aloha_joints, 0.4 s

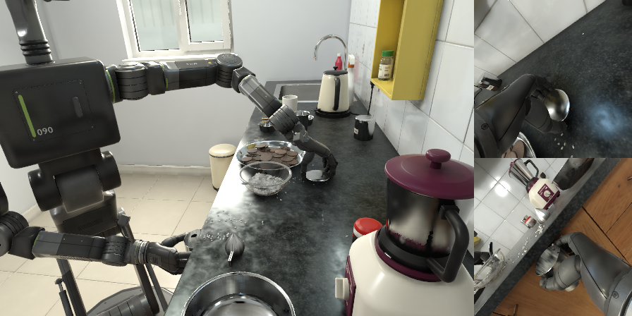R joints 11 1 -57 75 -137 -8 -126, 363 220 854, 3 100 -9, 100 -3 0, 68, tips 15 6 124, 20 88 125, 4 89 125, -13 89 121, -28 89 109. L joints 86 86 -109 88 -131 54 -96, 403 644 927, 3 1 -100, -51 -86 -2, 72, tips 15 -2 124, 22 -89 125, 4 -89 125, -13 -82 121, -28 -84 109. Torso joints 369. Camera 980 -40 1410, -76 50 -42, 57 82 -6
[1.504, 1.498, -1.906, 1.538, -2.293, 0.939, -1.683, 0.75, 0.015, -0.002, 0.124, 0.022, -0.089, 0.125, 0.004, -0.089, 0.125, -0.013, -0.082, 0.121, -0.028, -0.084, 0.109, 0.187, 0.021, -1.002, 1.307, -2.384, -0.135, -2.204, 0.71, 0.015, 0.006, 0.124, 0.020, 0.088, 0.125, 0.004, 0.089, 0.125, -0.013, 0.089, 0.121, -0.028, 0.089, 0.109, 0.369]

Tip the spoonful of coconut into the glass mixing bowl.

[1.653, 1.452, -2.060, 1.503, -2.251, 0.875, -1.762, 0.59, 0.016, -0.034, 0.122, 0.021, -0.071, 0.124, 0.004, -0.080, 0.125, -0.013, -0.079, 0.121, -0.028, -0.084, 0.109, 0.187, 0.021, -1.002, 1.309, -2.378, -0.134, -2.211, 0.55, 0.015, 0.027, 0.122, 0.020, 0.077, 0.125, 0.004, 0.083, 0.124, -0.012, 0.086, 0.121, -0.028, 0.090, 0.109, 0.369]
